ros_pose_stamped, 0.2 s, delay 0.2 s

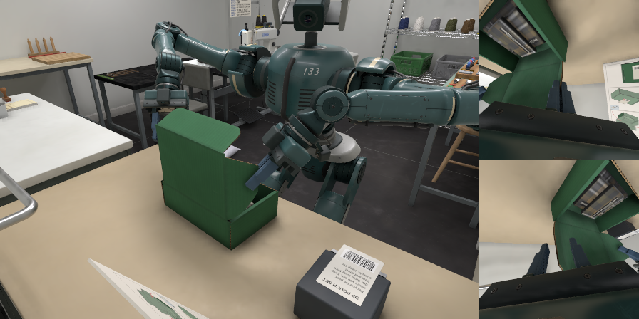R 490 -148 179, 51 44 -74, -64 76 1, 40. L 512 159 170, 50 -45 -74, 67 74 0, 2. Base. Camera 930 487 501, -67 -58 -47, -65 76 -1
right_pose: {position: {x: 0.4900, y: -0.1476, z: 0.1788}, orientation: {x: -0.319, y: 0.876, z: 0.127, w: 0.339}}
right_gripper: {position: 0.0401}
left_pose: {position: {x: 0.5118, y: 0.1593, z: 0.1703}, orientation: {x: 0.336, y: 0.870, z: -0.131, w: 0.338}}
left_gripper: {position: 0.0021}
base: {forward: 0.0000, left: 0.0000, turn_left: 0.000}

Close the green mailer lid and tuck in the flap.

right_pose: {position: {x: 0.4814, y: -0.1824, z: 0.2154}, orientation: {x: -0.415, y: 0.834, z: 0.165, w: 0.323}}
left_pose: {position: {x: 0.5121, y: 0.1596, z: 0.1695}, orientation: {x: 0.335, y: 0.871, z: -0.129, w: 0.336}}
left_gripper: {position: 0.0000}
